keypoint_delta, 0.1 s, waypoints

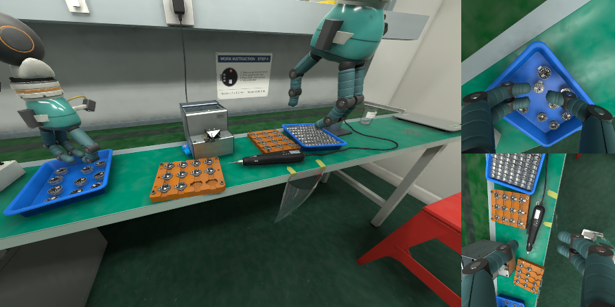R 153 82 300, -6 96 27, 47 26 -84, 63, tips 0 -41 146, 12 39 147, -12 39 146. L -353 209 304, 1 100 -1, 96 -1 -28, 21, tips 0 20 130, 12 -18 131, -12 -19 130. Base. Head -18 31. Camera 239, 0 52 85, 100 0 0

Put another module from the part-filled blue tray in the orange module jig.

R500500500501501496497498504t500500500i500500500m500500500 L500508500497500500505500498t500500500i500500501m500500500 B500501500 E501500
